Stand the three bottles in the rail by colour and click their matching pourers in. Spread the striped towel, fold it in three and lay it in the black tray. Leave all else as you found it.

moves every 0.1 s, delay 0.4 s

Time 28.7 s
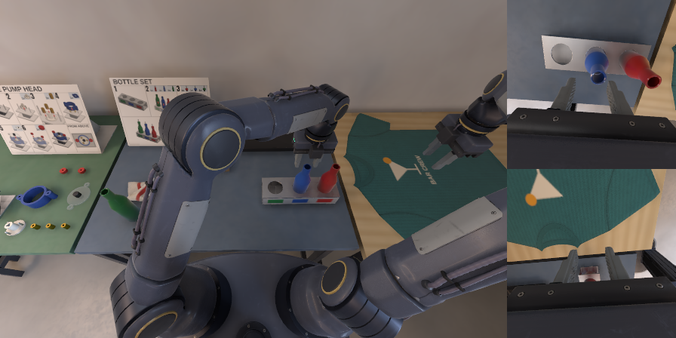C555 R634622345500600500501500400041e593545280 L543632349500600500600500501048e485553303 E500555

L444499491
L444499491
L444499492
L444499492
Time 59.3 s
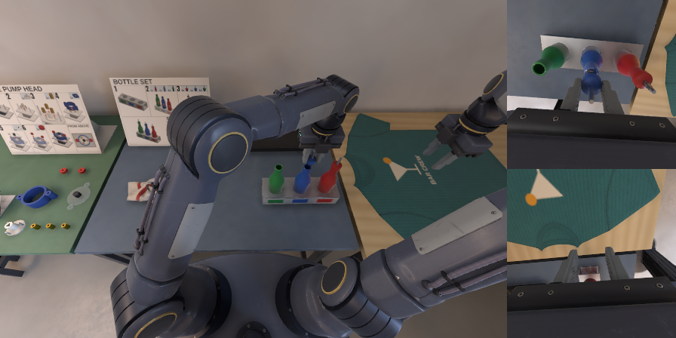C555 R634622345500600500501500400041e593545280 L548629350500600500600500502030e487554302 E500555

L498514499
L499513499
L499512499
L499513499
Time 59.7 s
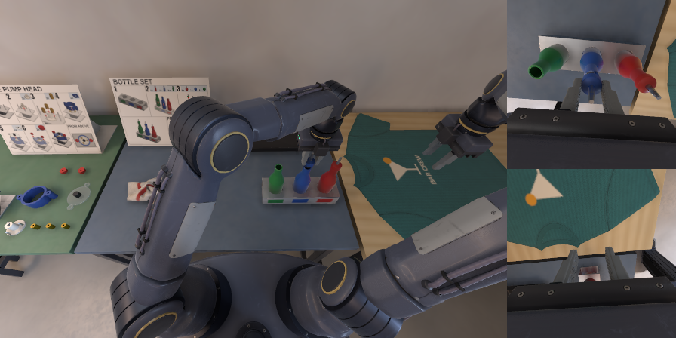C555 R634622345500600500501500400041e593545280 L547632350500600500600500501030e488554303 E500555

L499513499500500500500
L498512499
L498507499
L498501499
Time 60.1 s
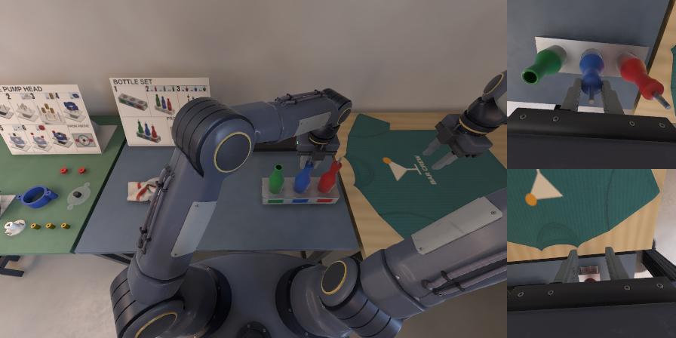C555 R634622345500600500501500400041e593545281 L547637350500600500600500501030e488555304 E500555

L498496499
L498492498
L499491498
hold
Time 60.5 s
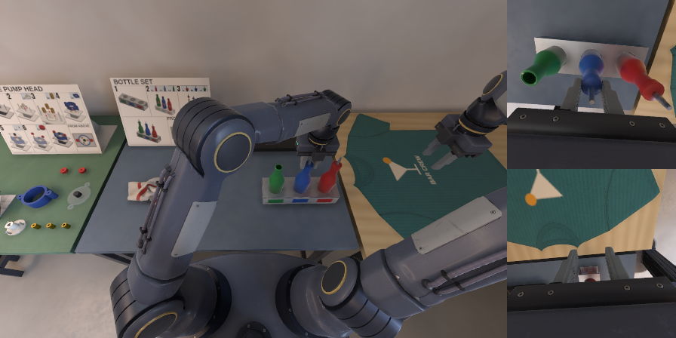C555 R634622345500600500501500400041e593546281 L548638351500600501600500501030e489555304 E500555

hold
hold
L499501499
L498504499500500500522
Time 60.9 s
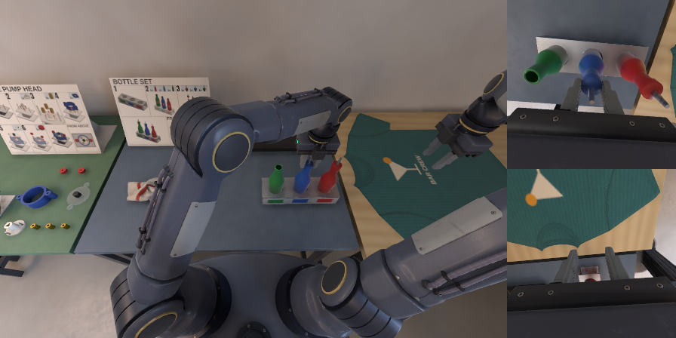C555 R634622345500600500501500400041e593545280 L547636350500600500600500502030e488555303 E500555

L498504499
hold
hold
hold
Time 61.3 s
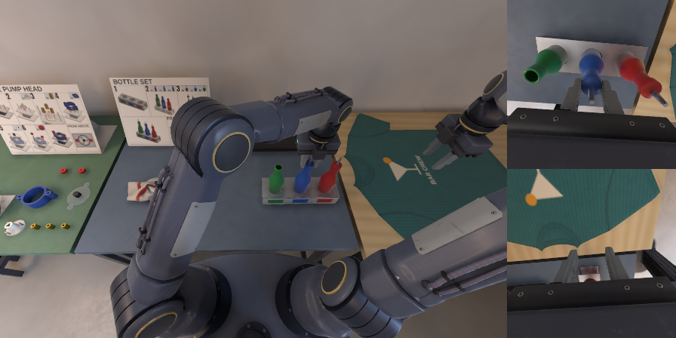C555 R634622345500600500501500400041e593545280 L547636350500600500600500501030e488555303 E500555

hold
hold
hold
L499484499
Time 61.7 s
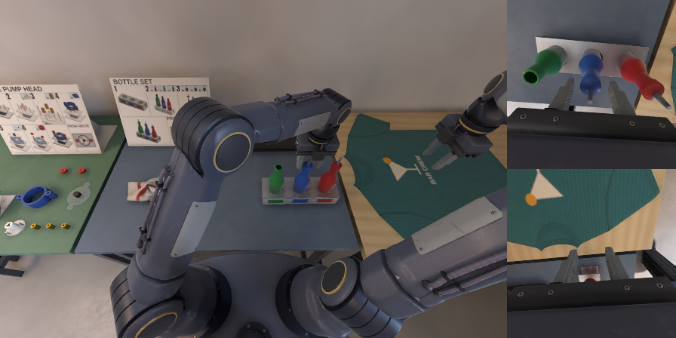C555 R634622345500600500501500400041e593545280 L547637350500600500600500501052e488555303 E500555

L498468499500500500504
L492457501
L482460504
L466473510
L452489515
L444499518
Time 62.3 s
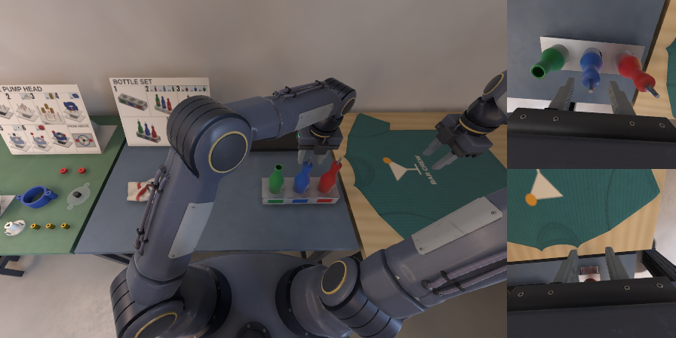C555 R634622345500600500501500400041e593545280 L547629350500600500600500501052e487554302 E500555

L445500517
L446500517
L444501518
L445504517
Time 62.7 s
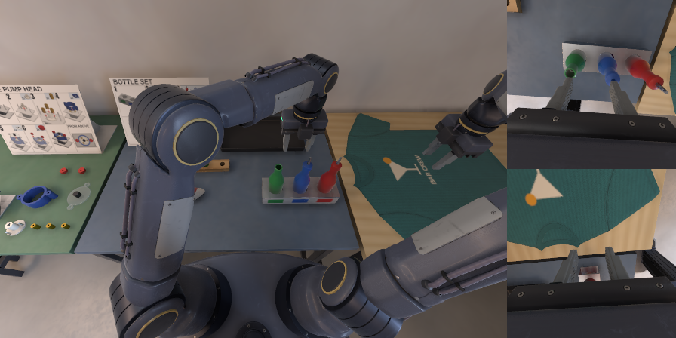C555 R634622345500600500501500400041e593545280 L532620355500600500600500501056e478549301 E500555

L445509517
L447515516
L449520516
L451526515
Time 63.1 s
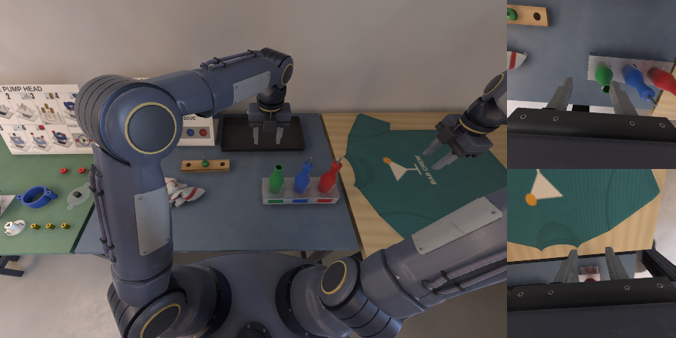C555 R634622345500600500501500400041e593545280 L510620363500600500600500501056e465545301 E500555

L455531514
L456535513
L458537513
L460538512
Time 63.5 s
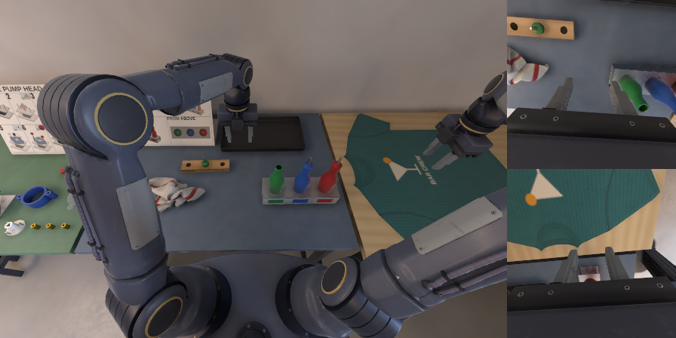C555 R634622345500600500501500400041e593545280 L489627370500600500600500501056e455545303 E500555

L459539512
L460538512
L460537512
L465532511
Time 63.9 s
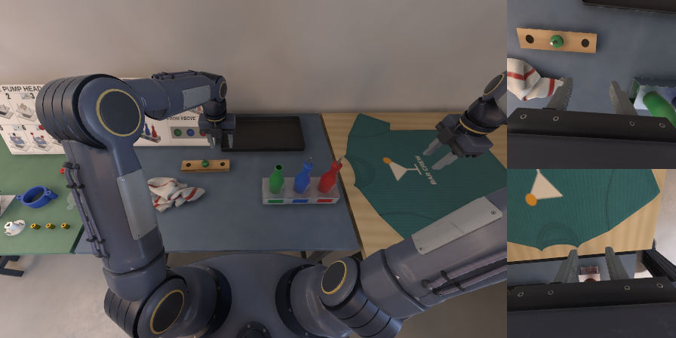C555 R635622345500600500501500400041e593545280 L471642375500600500600500501056e449548308 E500555

L473524508
L485513504
hold
hold
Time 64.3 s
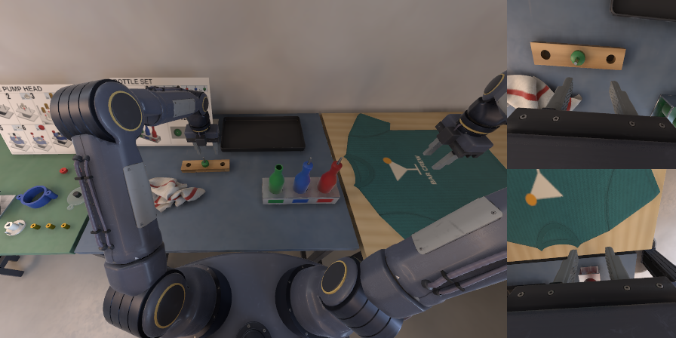C555 R635622345500600500501500400041e593545280 L455658381500600500600500501056e443555315 E500555

hold
hold
hold
L500499500
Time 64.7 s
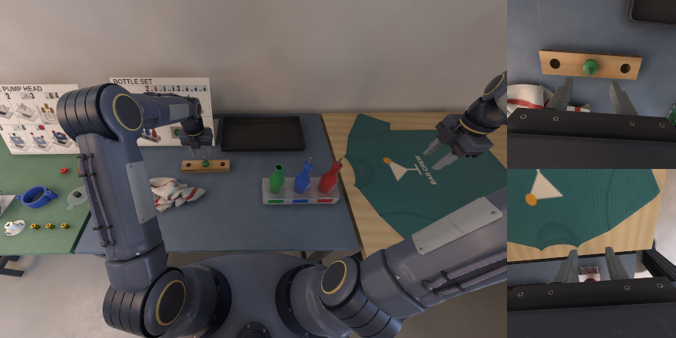C555 R635622345500600500501500400041e593545280 L450663382500600500600500501056e440559319 E500555

hold
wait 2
L498509500
L497520501
L497530501
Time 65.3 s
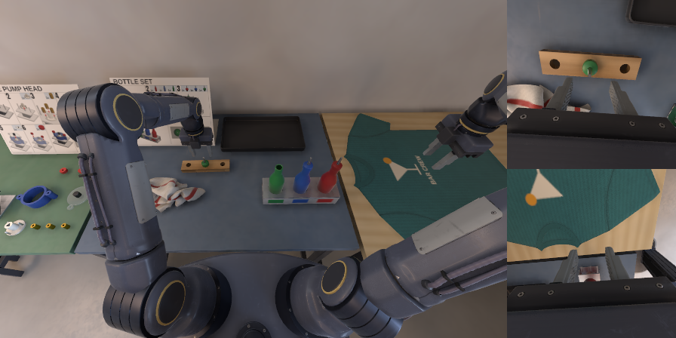C555 R635622345500600500501500400041e593545280 L450663382500600500600500502056e441559319 E500555

L497533500
L498530499
L499523499
L499512499
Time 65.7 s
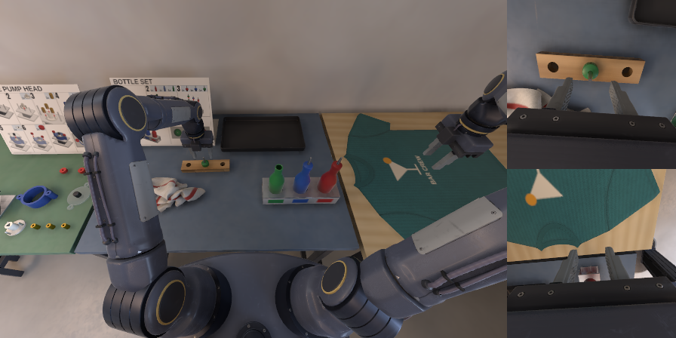C555 R635622345500600500501500400041e593545280 L450668383500600500600500501056e441561321 E500555

hold
hold
L500499499500500500460
L500499499500500500460
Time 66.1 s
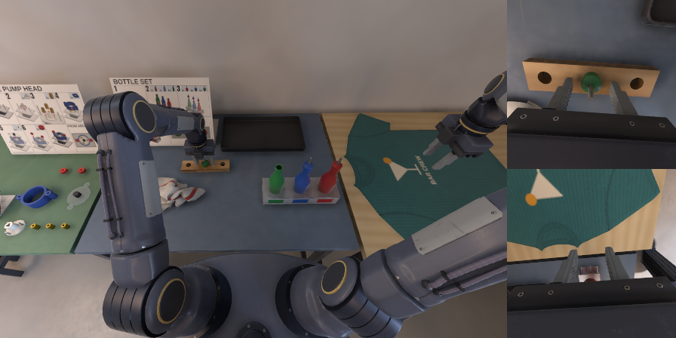C555 R635622345500600500501500400041e593545280 L450680383500600500600500501056e441567325 E500555

L500499499500500500460
hold
hold
L499500500500500499460
L499500500500500499469
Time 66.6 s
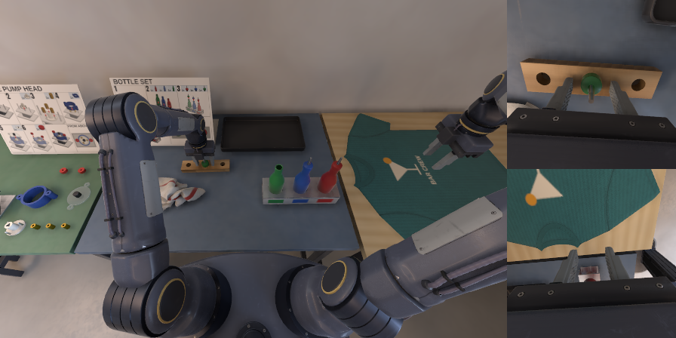C555 R635622345500600500501500400041e593545280 L450680383499600500600501502056e441568326 E500555

L499500499
hold
hold
hold
